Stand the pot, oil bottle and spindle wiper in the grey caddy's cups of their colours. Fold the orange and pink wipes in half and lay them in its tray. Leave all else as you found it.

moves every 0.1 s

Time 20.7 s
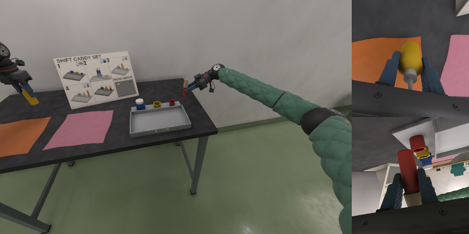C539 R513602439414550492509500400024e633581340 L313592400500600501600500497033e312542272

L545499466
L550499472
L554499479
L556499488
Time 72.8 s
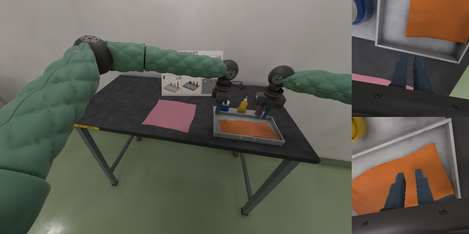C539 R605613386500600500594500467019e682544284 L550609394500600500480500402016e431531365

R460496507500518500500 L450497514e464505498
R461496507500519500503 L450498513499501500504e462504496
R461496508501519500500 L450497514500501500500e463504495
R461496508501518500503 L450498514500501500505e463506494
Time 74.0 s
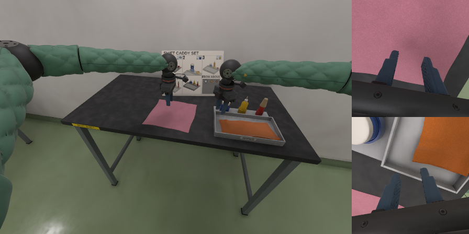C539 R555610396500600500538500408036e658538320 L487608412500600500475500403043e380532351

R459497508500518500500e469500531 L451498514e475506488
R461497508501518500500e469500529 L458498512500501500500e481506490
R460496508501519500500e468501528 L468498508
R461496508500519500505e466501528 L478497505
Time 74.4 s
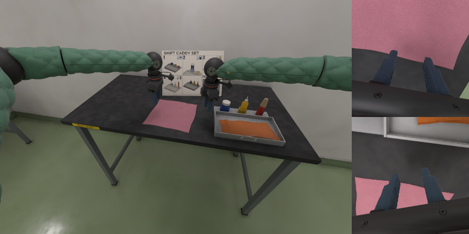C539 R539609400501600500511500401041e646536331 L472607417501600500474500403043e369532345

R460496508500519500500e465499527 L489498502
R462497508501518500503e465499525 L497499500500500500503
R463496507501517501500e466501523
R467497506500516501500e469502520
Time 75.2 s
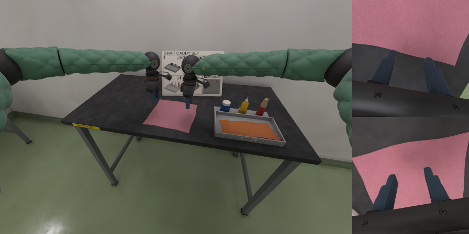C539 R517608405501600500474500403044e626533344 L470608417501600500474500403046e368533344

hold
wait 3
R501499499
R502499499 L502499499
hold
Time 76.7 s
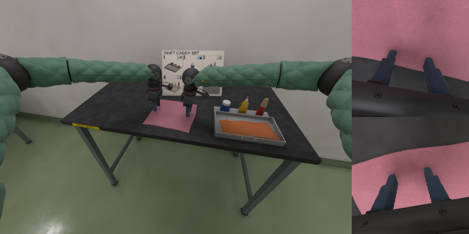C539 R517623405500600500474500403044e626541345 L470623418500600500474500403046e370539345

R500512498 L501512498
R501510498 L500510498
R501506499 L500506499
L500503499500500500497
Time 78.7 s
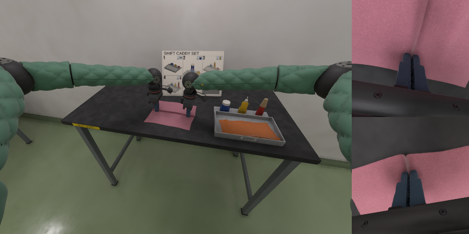C539 R517627406499600500474500403002e626544346 L470627419500600501475501403002e370542347

hold
R501497498 L500497498500501500497
R501486498e497493501 L500486498
R500471499e496487501 L501471498
R500458498 L501458497
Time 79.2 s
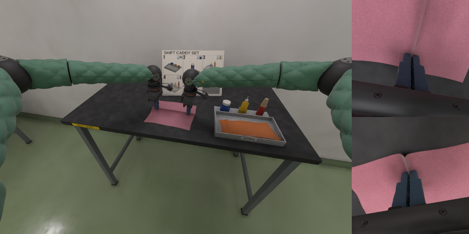C539 R517621405499600500474500403002e626540345 L471621418500600501474501404002e369539345

R501454497 L500453498e504483500
R501453498 L500454498e506482501
R501455499 L501454499e507482501
R502456500 L502456499e508485502
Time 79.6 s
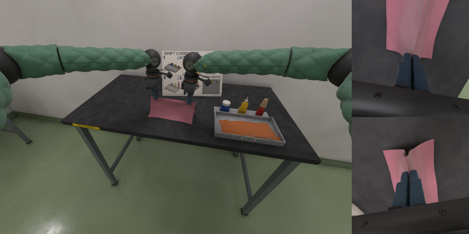C539 R517602405499600500474500403002e627531343 L471602418500600501474501404002e368530344

R507456499 L506456499e510486503
R514458497 L514458497e517486507
R527467495 L527467493500499501500e524488511
R541477493500499500500 L541477491e533491516
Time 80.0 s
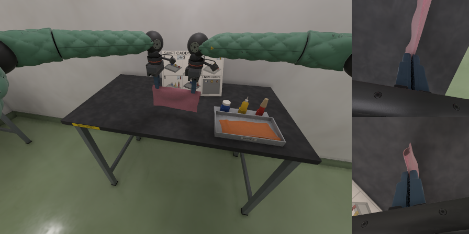C539 R524586405499600500474500403002e633524339 L477585417500600501474501403002e373522344

R551489491 L551489490500499500500e540496520
R555497491500499500500 L555496489500499500500e543500521
R554501491 L553500490500499500500e543502520
R554501491500499499500 L553501489500499500500e544503519
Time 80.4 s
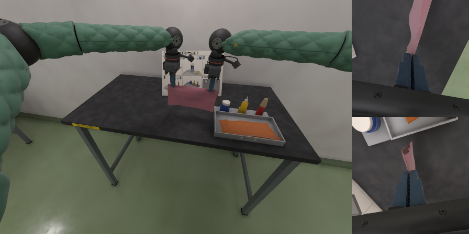C539 R545583402499600500476500403002e648525327 L498583413499600500476500403002e388519351

R552501491500498499500 L552501489500498499500e545504518
R552500491 L551501488e546504516
R552500491 L552501489e548505515
R553501491500499500500 L553501489501499500500e550506514
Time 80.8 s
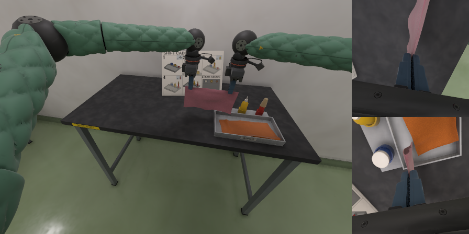C539 R568584398499600500477500403002e662528313 L521584409500600500477500403002e405518357

R552501491 L552501489e550506512
R553501491500499499500 L552502489500499500500e551506510
R551500491500499499500 L551501489500499499500e550506508
R553500491500499499500 L552500489500499499500e553508507
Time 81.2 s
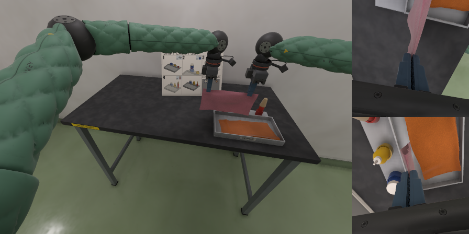C539 R590585395499600500479500402002e673532299 L543585405499600500479500402002e424518361

R552500491500499500500 L551500489e553509505
R548500491500499500500 L548500490501499500500e552509503
R540500493500499499500 L539500491501498500500e544508501
R528500494 L528500493e534508500
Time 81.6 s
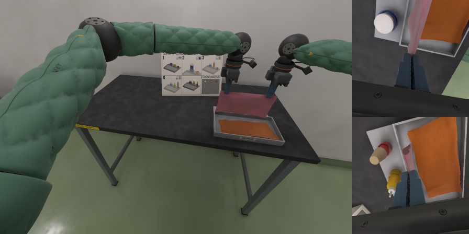C539 R611586392499600500480500402002e680536286 L563586401499600500481500402002e443519362

R514499497 L514499496e522509501
R504498499 L504498499e513508501
Le510506501
R499498499
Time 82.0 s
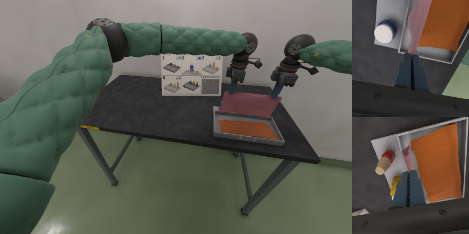C539 R615587392500600500481500402002e681536284 L567586401499600500481500402002e446520362

hold
hold
hold
R497498499 L497499499
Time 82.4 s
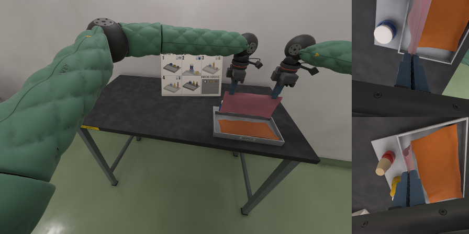C539 R615587392500600500481500402002e681536284 L568586401499600501481500402002e447520362

hold
R497497499500499500500
hold
hold
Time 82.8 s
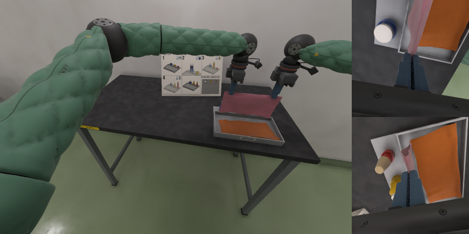C539 R615587392500600500481500402002e681536284 L567587401499600500481500402002e446520362

hold
hold
L498498499
R499502499 L498501499
R499512499 L498512499500500499500
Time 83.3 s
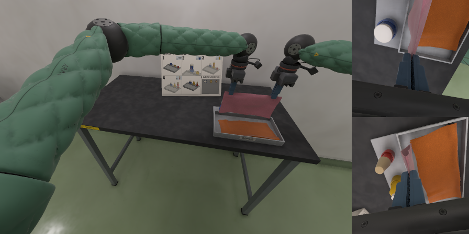C539 R615587392500600500481500402002e681537284 L567587401499600501481500402002e446520362

R499521498501500500500 L498522498501500499500
R498524494505500499500 L497524494505500498500e501512503
R497522488509500498500 L497521488509500498500e497504501
R496517481512500498500 L496517481511500497500e495500500
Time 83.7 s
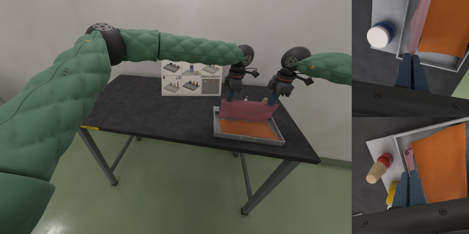C539 R614597389501600506481506402002e683540279 L566597398501600507481507402002e443522362

R495514479513500498500 L495514479512500497500
R495515478513500497500 L494514478512500497500
R495515480512500497500 L495515480512499498500
R495516480512500498500 L495516481512499498500
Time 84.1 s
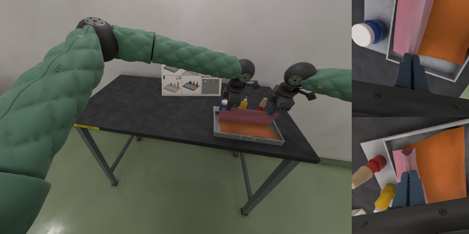C539 R613604381505597525482525405002e688545269 L565604390505597525482525405002e440519363

R495515481512500498500 L496515481512500498500
R495512483511500498500 L496512483510500498500e505499500
R496511485509500498500 L496511484509500498500e507499500
R496511486509500498500 L496512486509500498500e508500500
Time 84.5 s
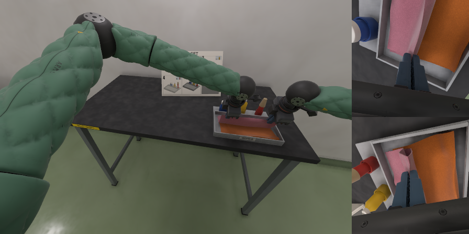C539 R611610374508591540483541410002e691549259 L563610383508592540483540410002e440516362

R496512486509500498500 L496512486509500498500
R497512486509500498500 L497512486509500498500
R497511487509500498500 L497511486509500498500
R497510488508500499500 L497510489508500499500
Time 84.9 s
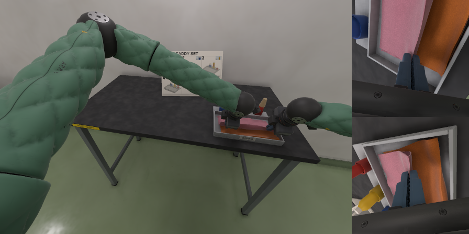C539 R610616369510585551484552416002e693553252 L563616378510585551485552416002e442516362

R497507490506500499522 L497507491507500499522
R498503495 L498503495
R498499498501500500500
hold
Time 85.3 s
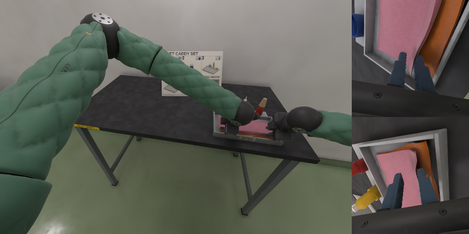C539 R610619367511582556484557419024e693554250 L562618376511582556485557420024e444517362

hold
hold
hold
hold
R498489496498500500500 L498489495497500500500
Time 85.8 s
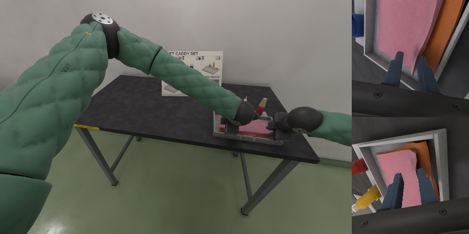C539 R610618366510582556484557419024e693554249 L562618376511582556485557419024e444517362

R498478491494500501500 L497478491494500501500
R497467487490500502500 L492467488491500502500e489485496
R498461487488500502507 L486461488488500503507e481484495
R500462492487500502500 L476462496487500502500e470489496
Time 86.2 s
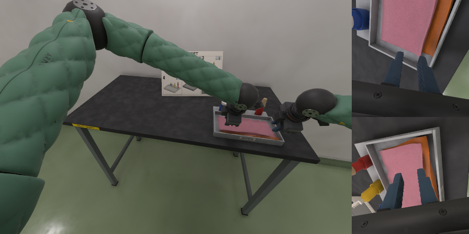C539 R609605362508590544483544412027e693551249 L558604372508590544484544412031e437510360

R502466498487500503513 L466467505487500502513e461495497
R504470503487500502500 L459472511487500502500e457500497
R505475504488500502506 L459476513488500503506e459502496
R506476504489500502500e496489517 L458476514488500503500e461504495
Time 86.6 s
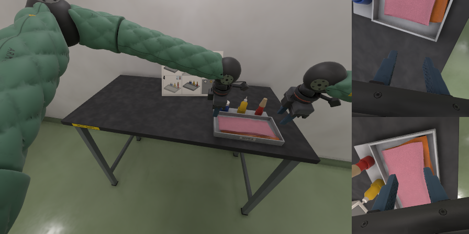C539 R612593363505596526482527405043e693547254 L542593376505596527482527405043e419507357

R507476503489500502505 L459475513489500502505e463505495
R506475503489500502500 L460476512489500502500e467505495
R504478503490500502500 L464480511490500502500e474504495
R502484503493500501500 L473485508493500502500e483505497
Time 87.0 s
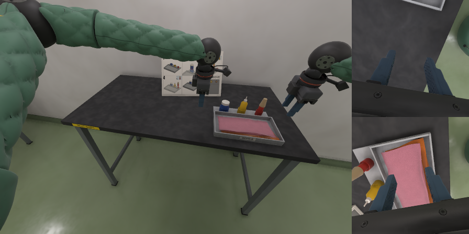C539 R614584365502599512481512402048e691543259 L526584382503599511482512402048e403507354

R502489502495500501500 L482489506496500501500
R501494500 L492494502498500501500
R500497499500500500503 L497497499499500501503
hold
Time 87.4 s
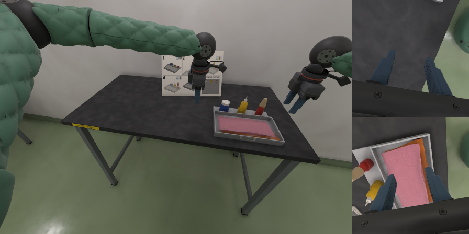C539 R615583365501600509481509402048e691542261 L523582383502600508481509402048e399508353

hold
hold
hold
hold
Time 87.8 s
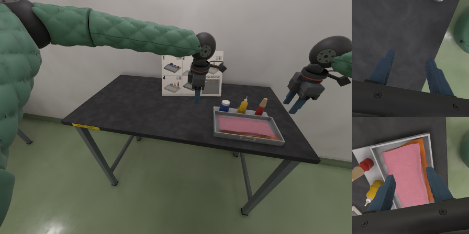C539 R615582365501600509481509402051e691542261 L523582383502600508481509402051e399508353

L499499499
hold
hold
hold
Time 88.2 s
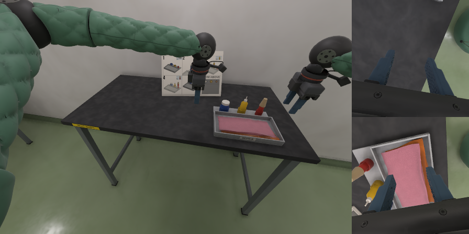C539 R615583365501600509481509402051e691542261 L523583383502600508481509402051e399508353

hold
hold
hold
hold
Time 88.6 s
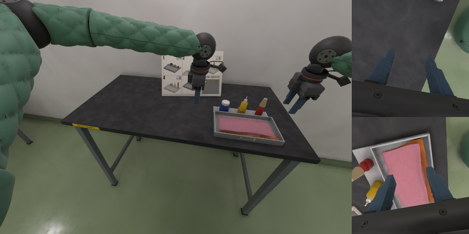C539 R615583365501600509481509402051e691542261 L523583383502600508481509402051e399508353

done
